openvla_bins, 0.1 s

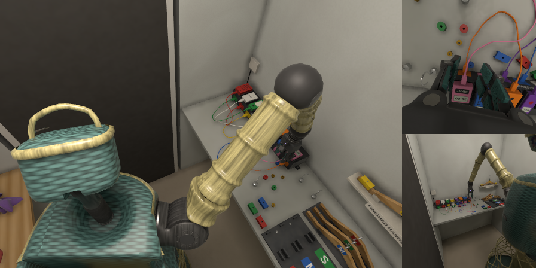R 414 106 1248, -6 58 81, -34 -78 53, 46. Base. Camera 1180, 6 -58 -81

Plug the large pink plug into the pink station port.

119 129 126 127 137 139 105 128 128 128
